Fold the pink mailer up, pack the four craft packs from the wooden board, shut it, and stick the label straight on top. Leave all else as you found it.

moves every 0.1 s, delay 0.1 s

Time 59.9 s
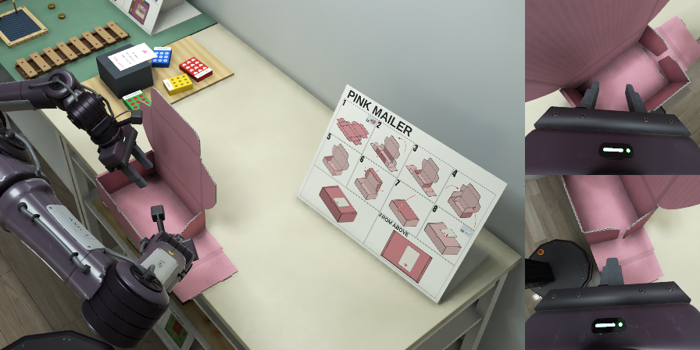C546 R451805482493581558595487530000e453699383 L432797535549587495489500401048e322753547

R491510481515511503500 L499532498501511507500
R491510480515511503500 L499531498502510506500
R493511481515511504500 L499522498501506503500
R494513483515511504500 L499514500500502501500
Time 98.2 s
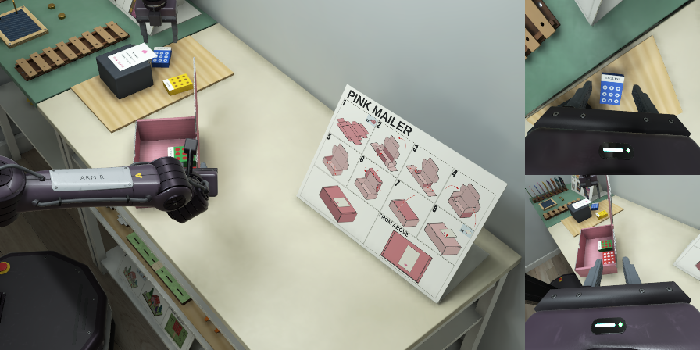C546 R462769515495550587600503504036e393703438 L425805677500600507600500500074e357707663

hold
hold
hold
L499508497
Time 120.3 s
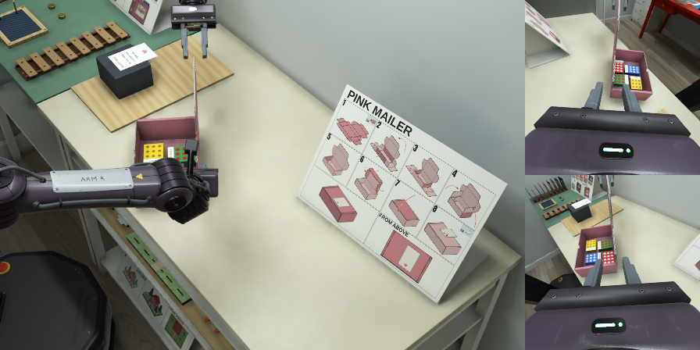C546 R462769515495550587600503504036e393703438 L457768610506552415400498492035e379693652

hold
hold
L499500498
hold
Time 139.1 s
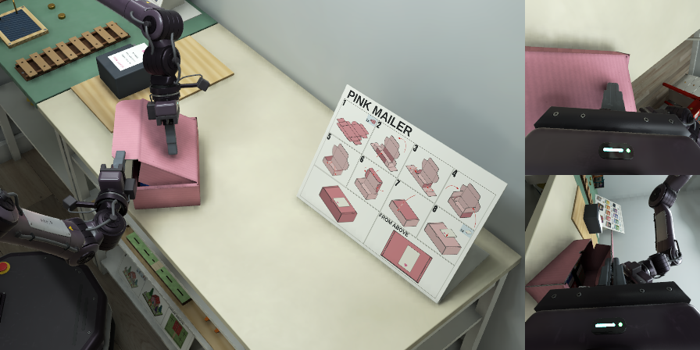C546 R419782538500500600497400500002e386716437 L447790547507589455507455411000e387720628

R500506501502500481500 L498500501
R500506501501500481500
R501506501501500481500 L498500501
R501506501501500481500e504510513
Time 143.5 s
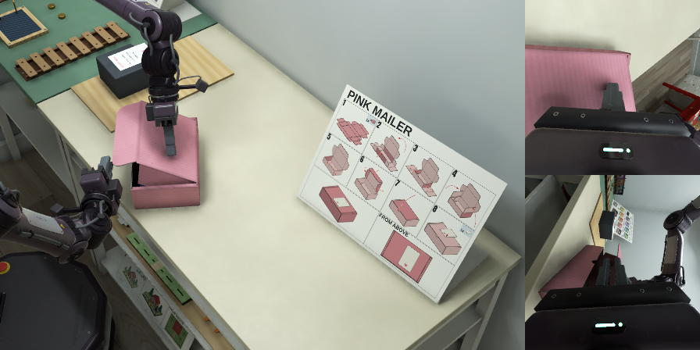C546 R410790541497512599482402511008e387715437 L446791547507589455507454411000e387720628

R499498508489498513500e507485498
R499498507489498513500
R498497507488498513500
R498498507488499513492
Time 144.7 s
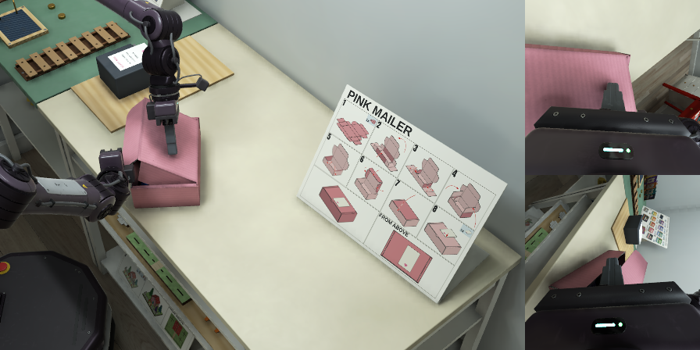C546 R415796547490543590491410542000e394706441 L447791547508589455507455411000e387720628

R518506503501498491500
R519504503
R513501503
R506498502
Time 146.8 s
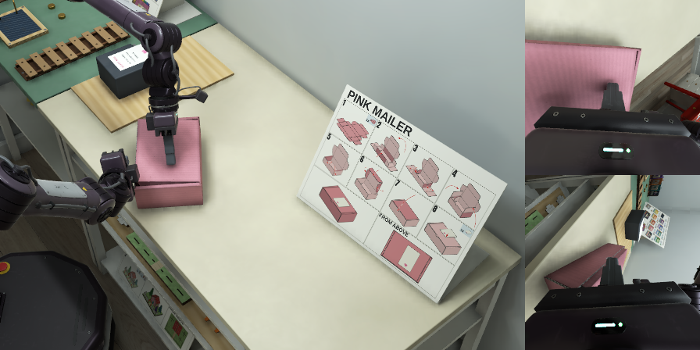C546 R418795547495542591482410541000e394707440 L445799547506589455506454411000e385723627

R494472479e482484476 L496508500
R496483487 L497506500
R499494496 L498504500500500500500
R500499501
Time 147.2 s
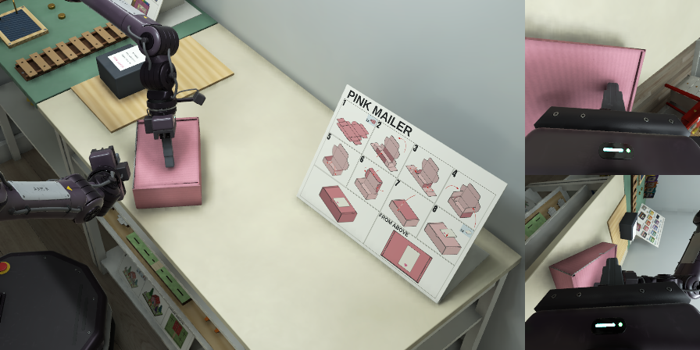C546 R415785538495542591482410541000e387699430 L444801547508589455508455411000e385723627

hold
R500499500500501501500 L499500500
R501496497499505504500 L499487500
R501493494498510508500 L499472501
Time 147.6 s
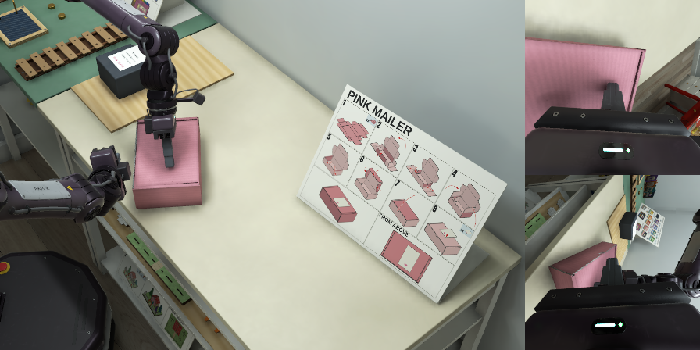C546 R416785538495542591483410541000e387699430 L444801547508589455508455411000e385724627

R501493492497513510500 L498464506498499499500
R501497492497514511500 L495467514496498498510
R502498493498514512500 L493479524494497498506
R502499493498514512500 L492491532493497497507
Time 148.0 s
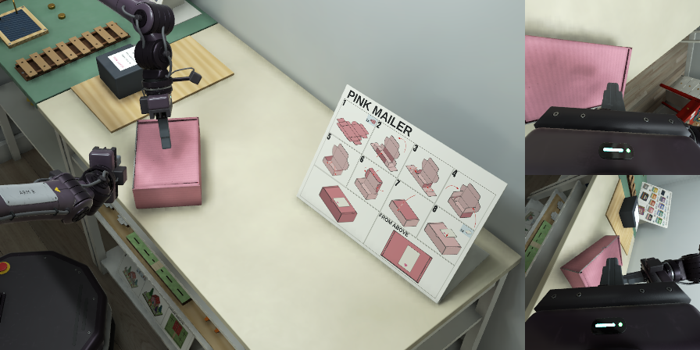C546 R417782534506546589507411545000e382698426 L443787551510587452509451413000e383721634

R503500493497514511500 L492497535492496497500
R503499493497514511500 L492498535492496497500e469496532
R502499492497514511500 L491499534492496496500e469493530
R501499491497513511500 L491499534492496496505
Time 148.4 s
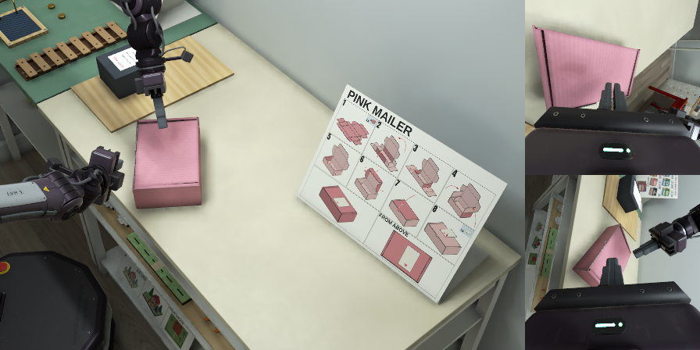C546 R418782532515551585529416545000e377697422 L440786564516582445511443419004e370720648

R502499491497513511500 L491499534491496497500
R503499491497514511500 L491498534491496497500
R502499491498514511500 L491499535492496496500
R501499491498514511500 L491498534492496496503
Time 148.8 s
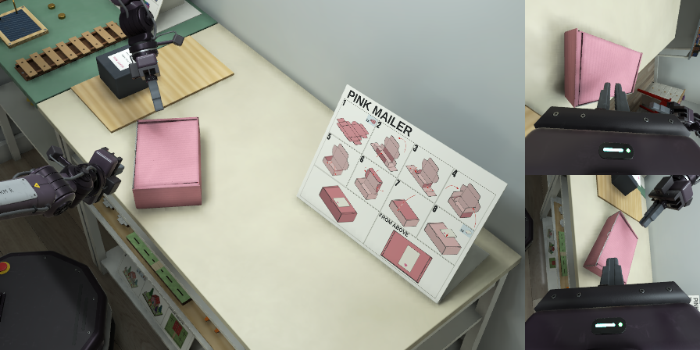C546 R420782527524558578554426539000e374696420 L436785581525572435513431429008e356716659

R501500491497514511500 L491498534492496497500
R502500491497514511500 L491499535492496497500
R501500490497513512500e500495499 L492499535492496496500
R501499490497513511500e501495500 L491498534492496496503
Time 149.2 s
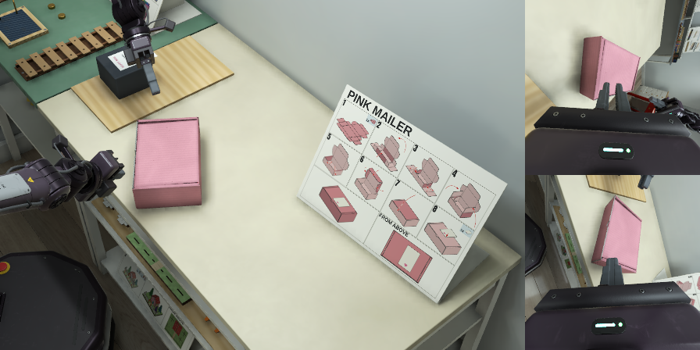C546 R421782523529566569574438528000e371695419 L432785597533562429513423438011e344711665

R501499491497514511500e502495500 L491498534492496496500
R501499491498514511500 L491499535492496497500
R501499490498514511500 L491498535492496497500
R501499490497514512500 L491498534492496496504
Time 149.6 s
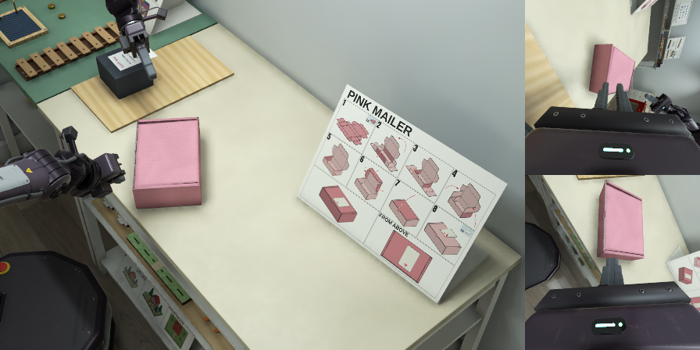C546 R422782519531574560587453513000e371693418 L429784612540551424512415449014e336705669

R501499490497514511500 L491498534492496496500
R500500490497513511500 L491498534492496497500
R500500491497513512500 L492498535492496497500
R500499490497514512500 L491498535492495496503
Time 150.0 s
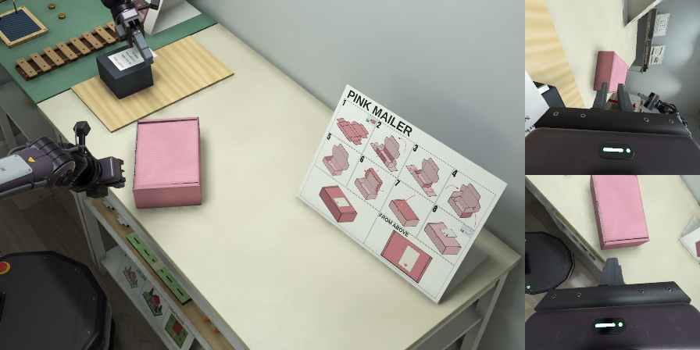C546 R422782515529580552594467497000e372692418 L426784626546541421510410459018e332702670

R500499490498514511500 L491498534492495496500
R500499490498514511500 L491498534492496496500
R500499490497514511500 L491497534492496496500
R500499490497514511500 L491497534492496497503
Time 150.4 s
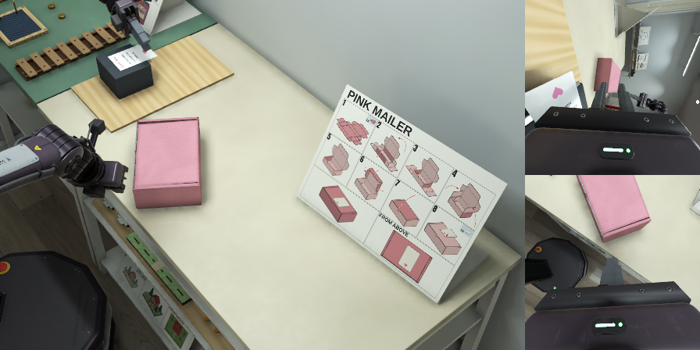C546 R423781511524588542596486475000e374691419 L422783644554527420507404472021e329704669

R499499490497514512500 L491498535492496497500
R499499491497512511500 L492498532492496496500
R499500494498507507500 L494498518
R499500497500503502500 L498498504
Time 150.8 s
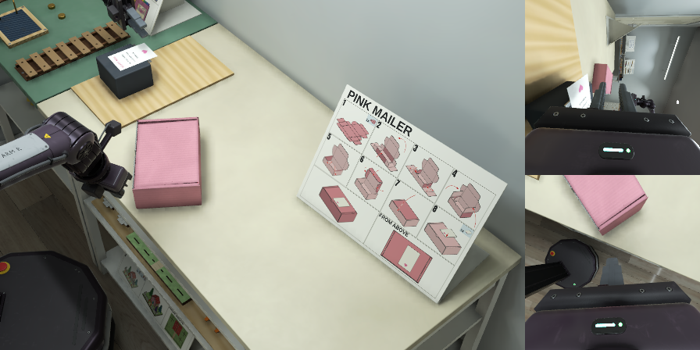C546 R423781507517592534591498459000e378690422 L418783657559516421504402483024e329712666

L499498499
hold
hold
hold
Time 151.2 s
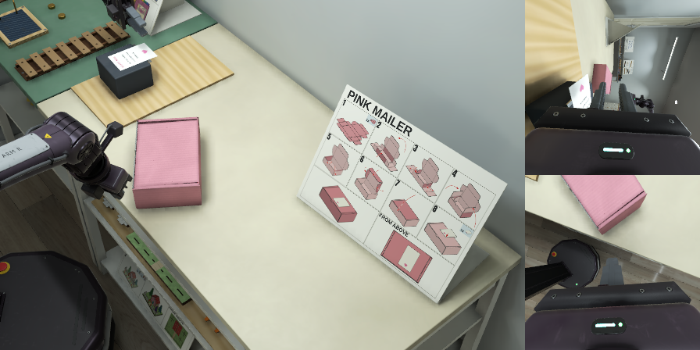C546 R423781507516593534590500456000e378690422 L418782659560515421503401484024e329712666

L499499498
L499498497
hold
R499499498
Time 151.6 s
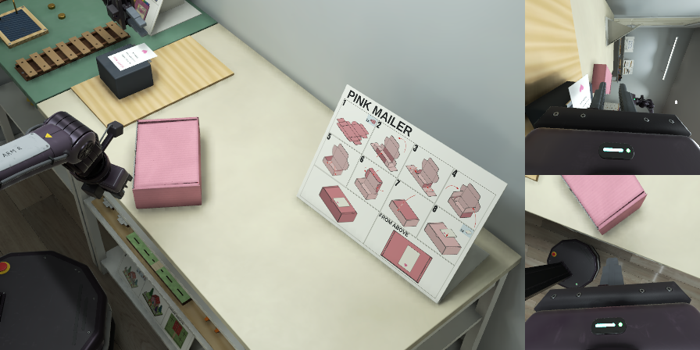C546 R423781507516593534590500456000e378690422 L418782658560515421503401484024e328712666

L499499499
hold
B498503498
B491511491
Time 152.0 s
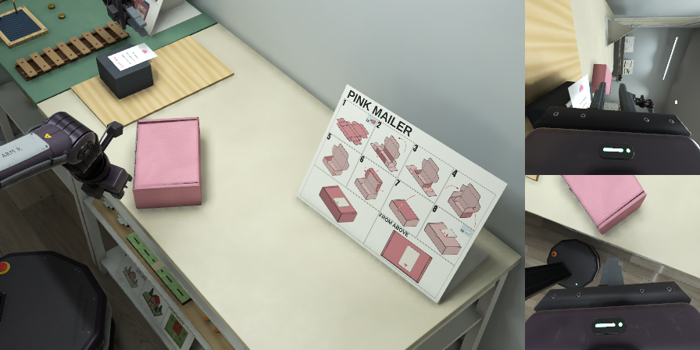C546 R423781507516593534590500456000e378690422 L418782658560515421503401484024e329712666

B481523482
B473534474
B468541469
B465544467
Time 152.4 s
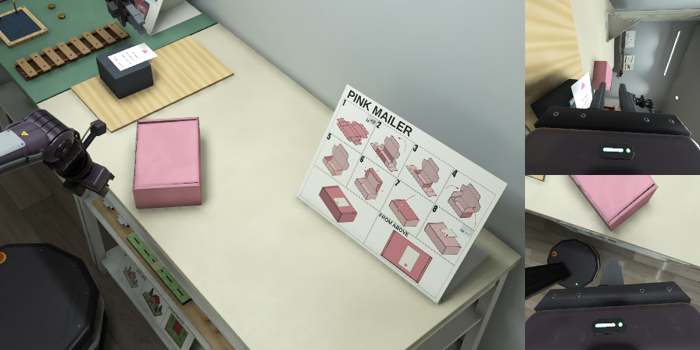C546 R411781510518593533587500451000e364690427 L416782662555515418502401483024e327712674

B466543468
B471537472
B479527479
R502502496 B488516487
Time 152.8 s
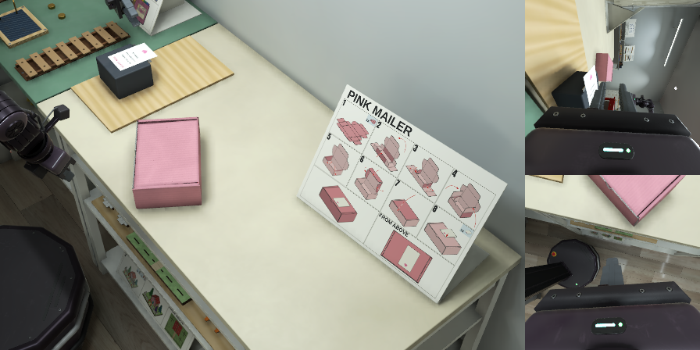C546 R392781520522593531582499443000e338690441 L411782671547515413501401484024e324712690

hold
hold
hold
hold
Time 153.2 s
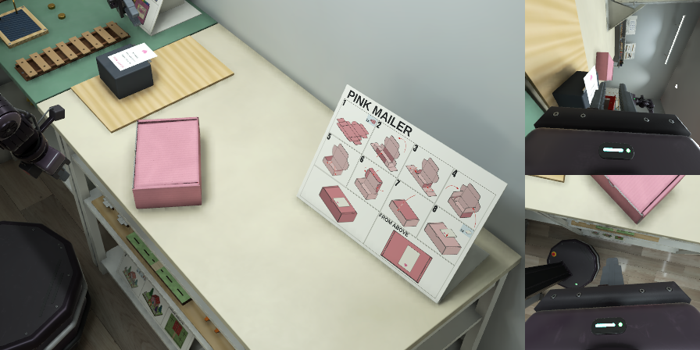C546 R391782520522593531581500442000e332690444 L412782670546515412501401483024e324712693

hold
hold
hold
hold
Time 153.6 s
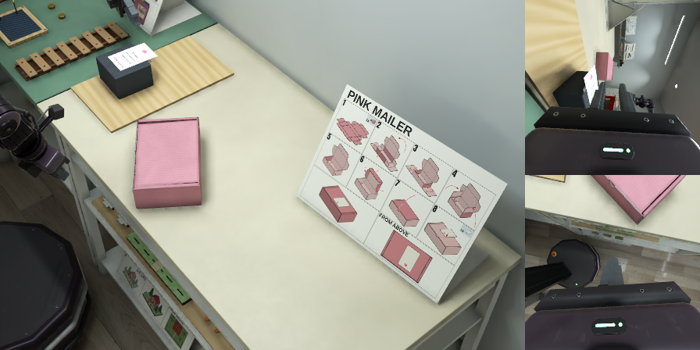C546 R390781521522593531582500442000e332690444 L411782671546515412500401483024e324712693

hold
hold
L498514501
L497529501
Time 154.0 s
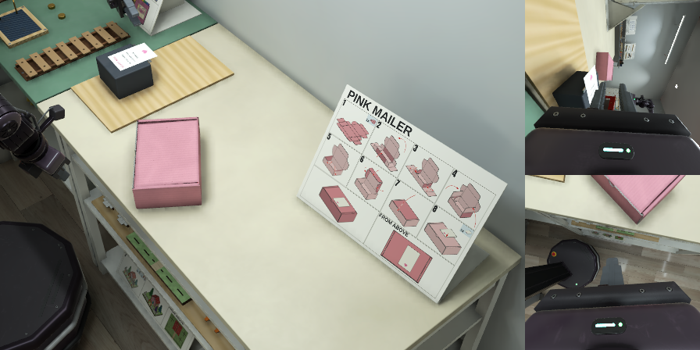C546 R391781520522593531582500442000e332690444 L411783671546515412500401483024e324712693

L500532497
L502528494500499500497
L505519488
L507509482
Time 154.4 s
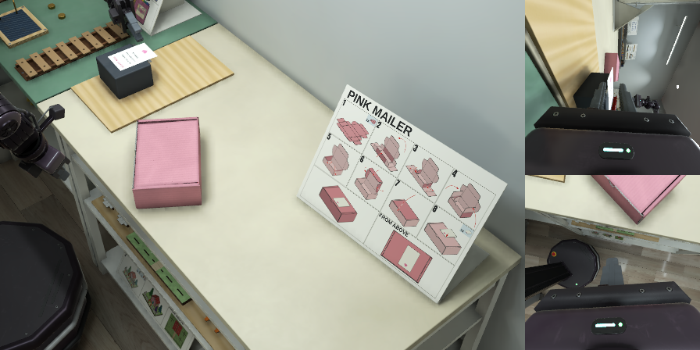C546 R391782520522593531582500442000e332690444 L412797669546515413501401484024e331722687

L508504480501500500495
L508502481
L505501488
L501500495500500500493
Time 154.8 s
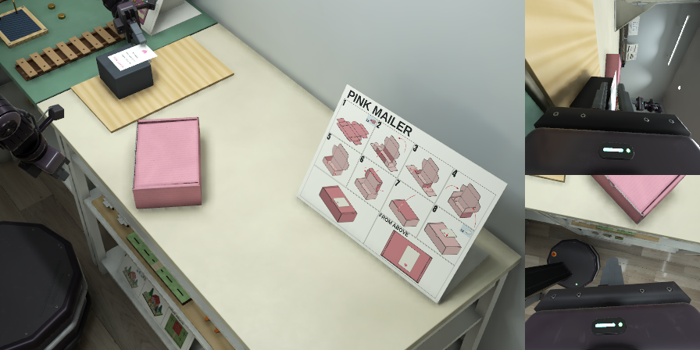C546 R390781520522593531581500442000e332690444 L416798662546515413500401483019e334724685

L499495499
L498492499500500500488
L498494500
hold
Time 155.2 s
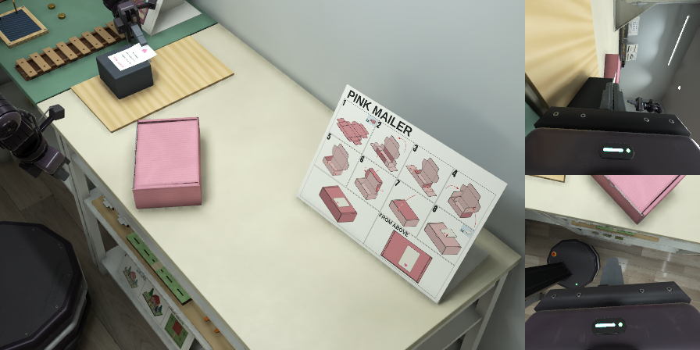C546 R391781520522593531582500442000e332690444 L416797661546515413501401483000e333723685

L498498499
hold
hold
hold
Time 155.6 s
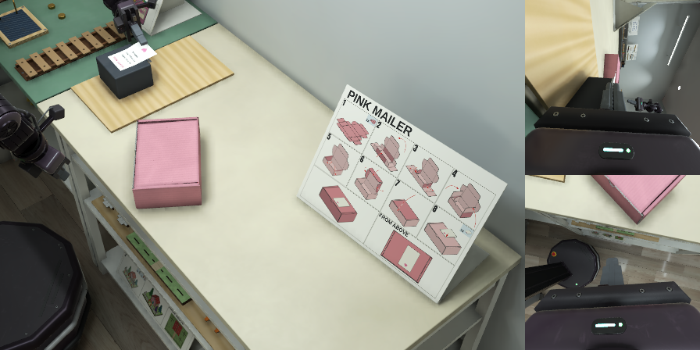C546 R391781520522593531582500442000e332690444 L416797661546515413501401483000e332723686

R507496508 L498488500
R515492517 L498475500500500499500
R519490521 L499461501502500496500
R519491521 L499455498504499494500
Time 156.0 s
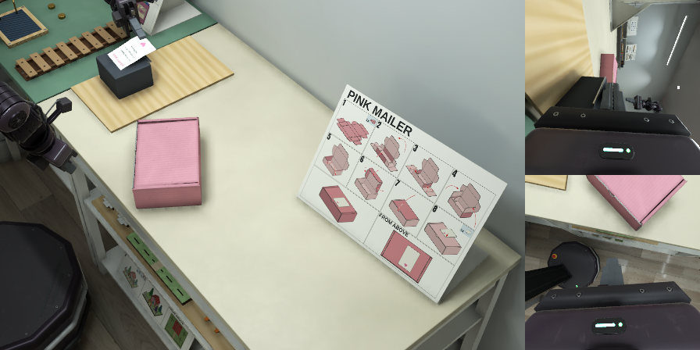C546 R394780524522593531582500442000e337690446 L416792661547515413500401483000e329720689

R518491520 L502461485504493494500e475470517
R517490520 L504474471503487495500e478481510
R518490519 L505486464500484496500e482493504
R519491519 L505496464499482497500
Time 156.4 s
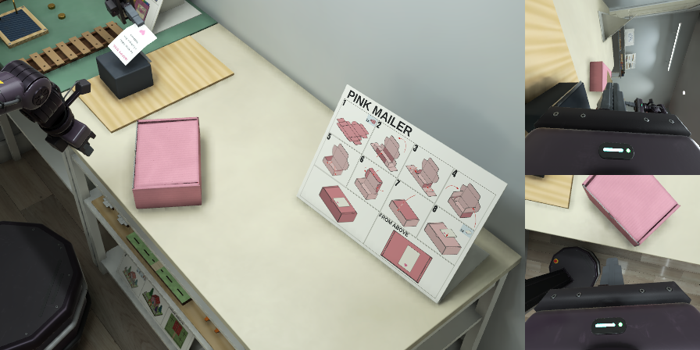C546 R404775535522593531582500442000e348690453 L418776653559516421495403477000e319707696

R519491520 L506500463499481497500
R519490521 L506502464499481497500
R518491520e521494521 L505502464499481498500
R518490519 L503502463499481498500
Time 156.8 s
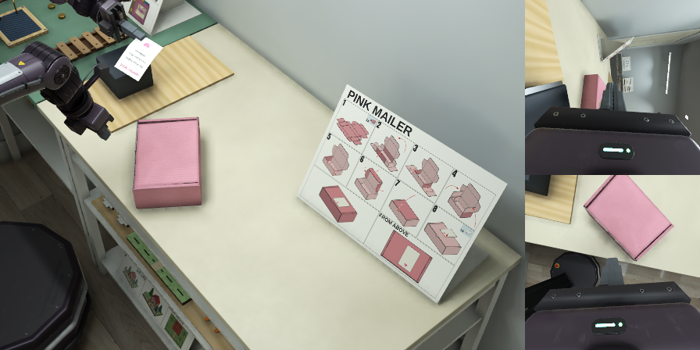C546 R411772543522593531582500442000e357690461 L421776640577512437497403477000e313712694

R518490519 L503502464499482498500
R518491520 L504501464499482498500
R518491520 L505502464499481498500
R518491520 L504502464499481498500
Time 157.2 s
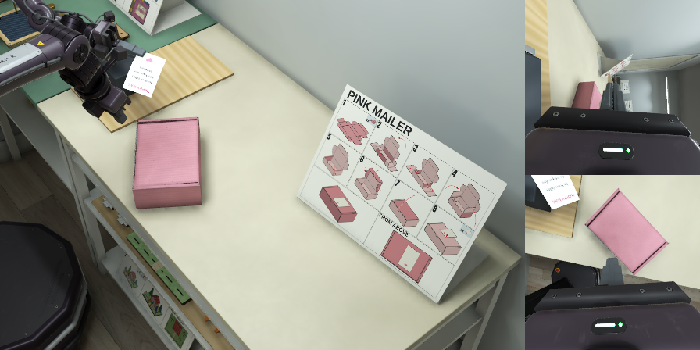C546 R420768552522593531582500442000e365687470 L423777624592509461500402479000e307728685

R518490520 L503501464499482498500
R518490520500499500500 L503502464499482498500e500540442
R518490520 L503502464499481498500e504536436
R519491520 L502502464499481498500
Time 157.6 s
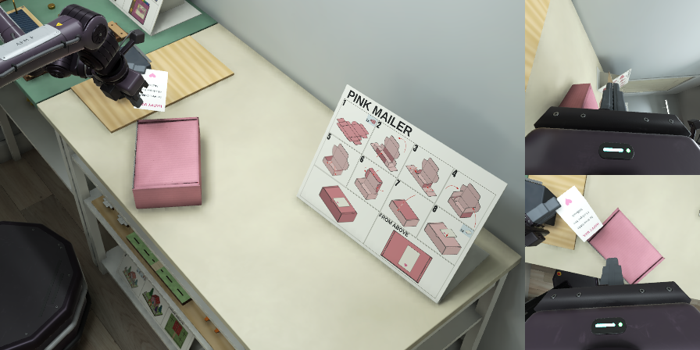C546 R429764562521593531582500443000e371686480 L426779607600505492503402481000e304747663

R518491520 L502503465499481498500
R516491518 L501502467499483498500
R509494511 L500500479499490499500
R502497504 L499499492
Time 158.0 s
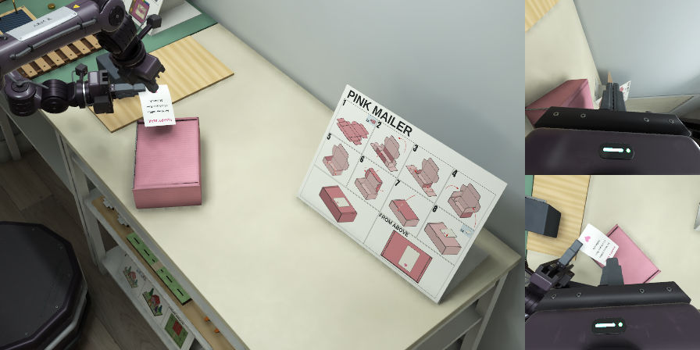C546 R437761570521593531582500443000e376684492 L427780592598502518505401484000e307757632

L498499500500499500500
hold
hold
hold
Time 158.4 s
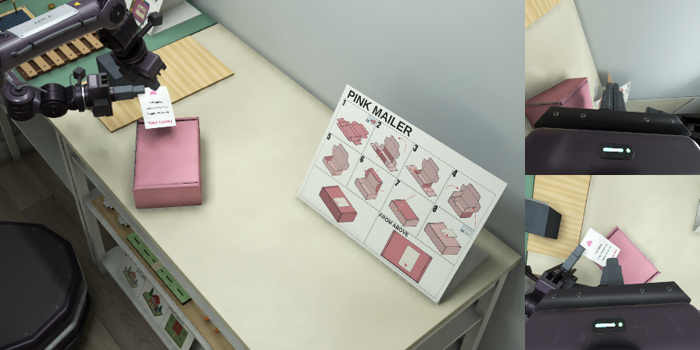C546 R437760571521593531582500443000e376684493 L427780591598502519506402484000e307758628

hold
L500500501
R499499500
L499499501
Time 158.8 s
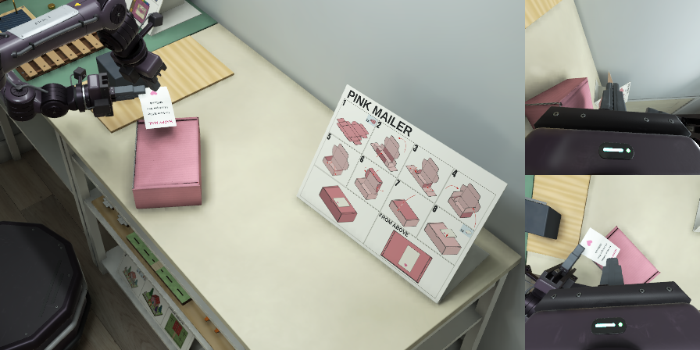C546 R438760571521593531582500443000e376684493 L427780592598502519506402484000e307758628

L499499501
hold
hold
B500499501
B500496504
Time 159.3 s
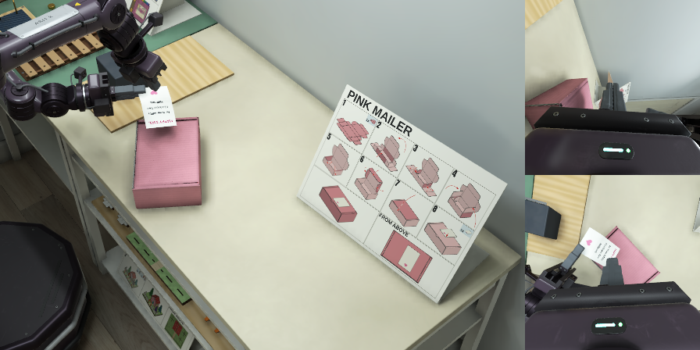C546 R438760571521593531582500443000e376684493 L427780592598502519506402484000e307758628

B501491508
B502486512
B502481517
B503476521
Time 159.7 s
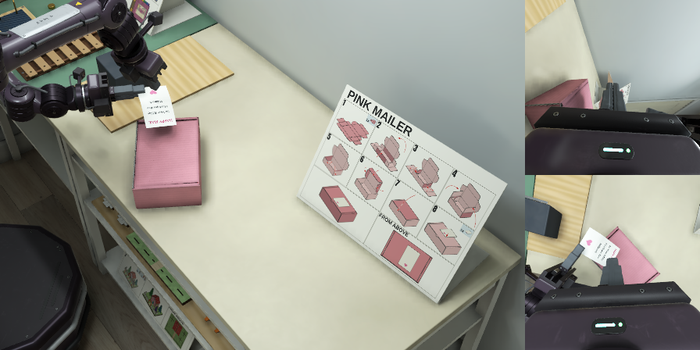C546 R438760571521593531583500445000e378684492 L426780592598502522506401484000e306758625

B503472525
B504468529
B505464532
B505460536
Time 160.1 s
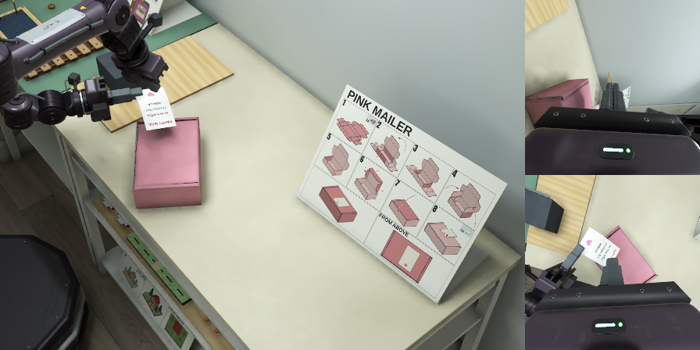C546 R438760570519593532587500450000e384684486 L425780590596502528507401484000e302758614

B505456539
B506452543
B507449545
B508446548
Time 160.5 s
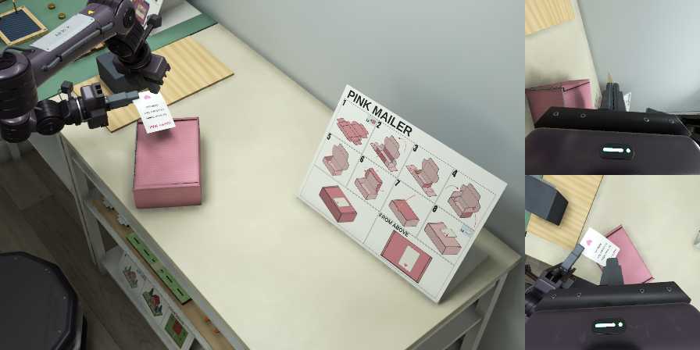C546 R438760568515593534592500460000e395684479 L423780587592502538509401485000e298758596

B509443551
B509440554
B509439555
B509437557
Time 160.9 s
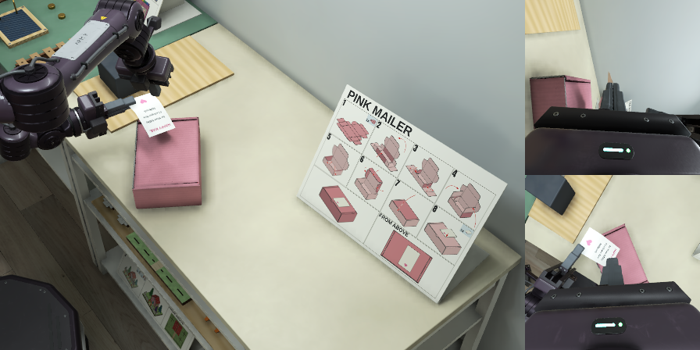C546 R439760566509593536597500477000e410684471 L421780581584502554511401487000e297758571

B510435559
B510433560
B510432560
B511432561
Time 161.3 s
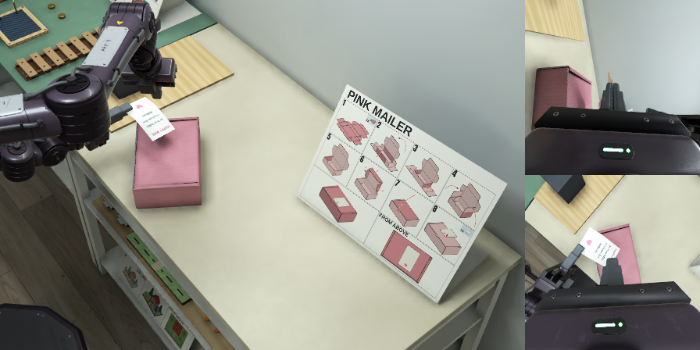C546 R440760563502593537600500494000e428684465 L420780575573502568513401489000e299758544

B511432561
B511431562
B510432562
B510432561
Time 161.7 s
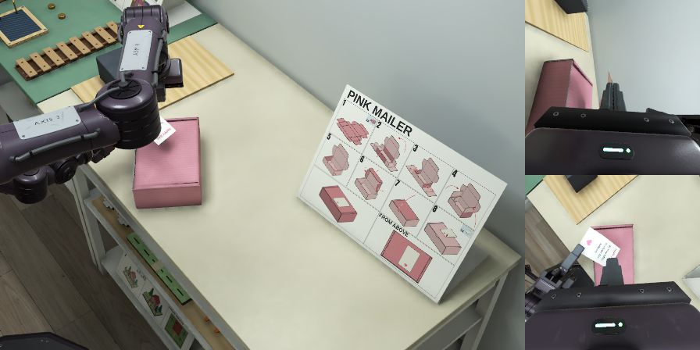C546 R442760561495593537599500513000e449684462 L420780569559502580515402492000e307758515

B510434559
B510435558
B509437557
B509438556
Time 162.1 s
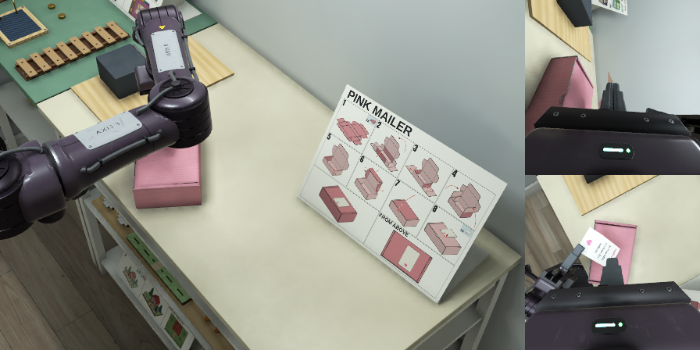C546 R444760559488593536595500531000e469684463 L421780563544502590516402495000e320758489

B509440554
B509443551
B508446548
B507449546
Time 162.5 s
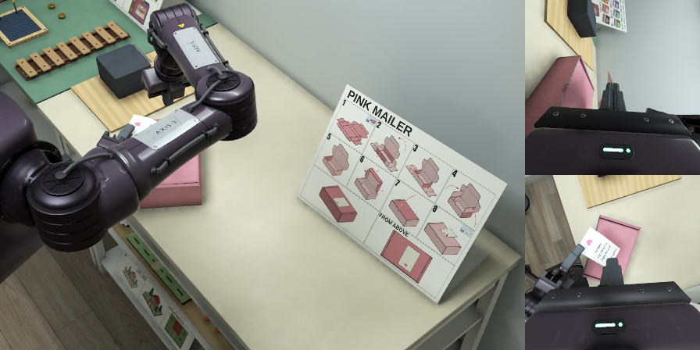C546 R446760558482593533589500547000e487684467 L423780558528502596517402497000e335758469

B506452543
B506456539
B505460536
B505464533
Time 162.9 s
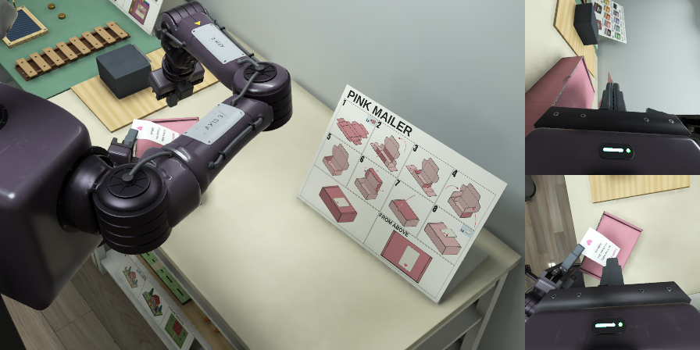C546 R448760557478593530582500558000e500684473 L425780554515502599517402500000e350758454

B504467529
B503472525
B502477521
B502481517
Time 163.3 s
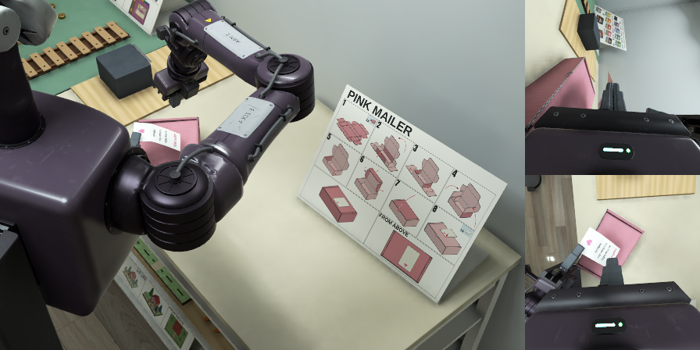C546 R450760557475593528576500565000e509684478 L427780552506502600517402501000e361758445

B502485513
B501490509
hold
hold
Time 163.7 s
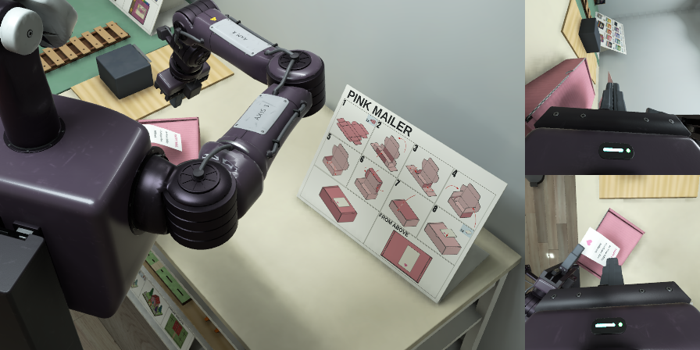C546 R450760557474593527573500568000e513684480 L427780550502502600517402502000e366758441

hold
hold
hold
hold
